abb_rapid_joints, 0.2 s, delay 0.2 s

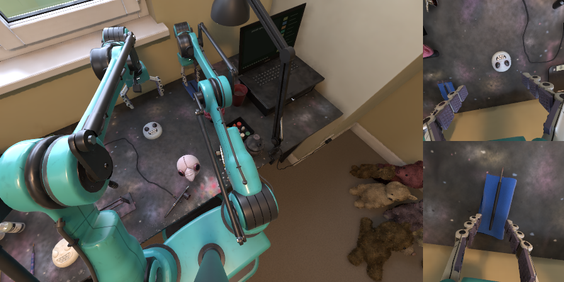R joints 13 72 97 -1 98 -10, 741 -344 58, -14 1 -99, 5 100 0, 56. L joints -24 33 103 0 90 24, 590 -70 210, 0 0 -100, 0 100 0, 116. Torso joints 49. Camera 32 -36 787, 40 -25 -89, -53 -85 0
T_ROB_R: MoveAbsJ [12.6,72.1,97.0,-1.4,97.6,-9.8], vmax, fine, tool0;
T_ROB_R: g_MoveTo 55.5;
T_ROB_L: MoveAbsJ [-23.9,32.5,103.5,-0.1,89.9,23.9], vmax, fine, tool0;
T_ROB_L: g_MoveTo 116.0;
Set_torso [49.5];

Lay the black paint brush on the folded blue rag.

T_ROB_R: MoveAbsJ [10.0,57.1,102.2,-1.0,97.7,-7.3], vmax, fine, tool0;
T_ROB_R: g_MoveTo 115.5;
T_ROB_L: MoveAbsJ [-23.9,32.6,103.5,-0.1,89.9,23.9], vmax, fine, tool0;
